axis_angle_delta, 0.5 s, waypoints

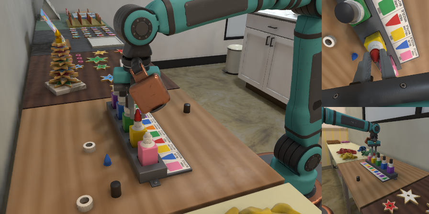R 695 187 121, 0 0 -100, -100 1 0, 17. Base. Camera 717 821 454, -11 -89 -44, -99 12 2

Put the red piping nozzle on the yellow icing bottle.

position: 0.0 0.0 -0.3; gripper: 3.4
